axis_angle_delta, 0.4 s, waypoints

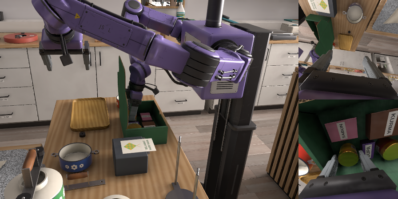R 373 -33 49, 19 0 -98, -4 100 0, 65. L 580 250 372, 0 -59 -81, 100 1 0, 94. Base. Camera 477 998 603, -16 -89 -42, -99 16 3

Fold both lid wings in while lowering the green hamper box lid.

right position: -0.1 -0.1 2.3; rotation: 0.21 0.42 0.88 0.6; gripper: 7.2
left position: 0.0 0.0 0.0
base: 0.0 0.0 0.0
